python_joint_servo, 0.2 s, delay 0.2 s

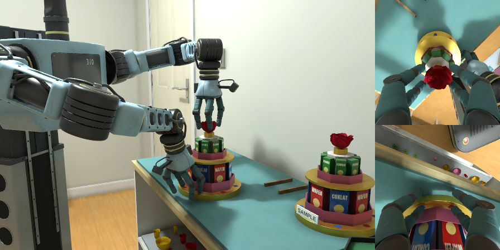R joints 75 8 -101 96 66 -63 -64, 383 112 39, 11 27 -96, -92 39 0, 54, tips 19 -35 131, 19 35 131, -19 35 131, -19 -35 131. L joints 110 56 -103 115 -79 89 -39, 424 207 222, -1 0 -100, -12 -99 0, 46, tips 19 31 131, 19 -31 131, -19 -31 131, -19 31 131. Torso joints 667. Base. Camera 724 -736 398, -36 92 -18, 93 36 -2
right.servo_j([1.304, 0.138, -1.763, 1.673, 1.143, -1.105, -1.112])
right.gripper.move(0.054)
right.move_thumb(0.019, -0.035, 0.131)
right.move_index(0.019, 0.035, 0.131)
right.move_middle(-0.019, 0.035, 0.131)
right.move_ring(-0.019, -0.035, 0.131)
left.servo_j([1.914, 0.977, -1.804, 2.011, -1.371, 1.545, -0.683])
left.gripper.move(0.046)
left.move_thumb(0.019, 0.031, 0.131)
left.move_index(0.019, -0.031, 0.131)
left.move_middle(-0.019, -0.031, 0.131)
left.move_ring(-0.019, 0.031, 0.131)
torso.move(0.667)
base.move(0.000, 0.000, 0.000)

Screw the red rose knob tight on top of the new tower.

right.servo_j([1.303, 0.139, -1.762, 1.669, 1.150, -1.106, -1.117])
right.move_thumb(0.019, -0.036, 0.131)
right.move_ring(-0.019, -0.037, 0.131)
left.servo_j([1.971, 0.975, -1.863, 2.015, -1.346, 1.517, 0.458])
left.move_middle(-0.019, -0.032, 0.131)
torso.move(0.666)
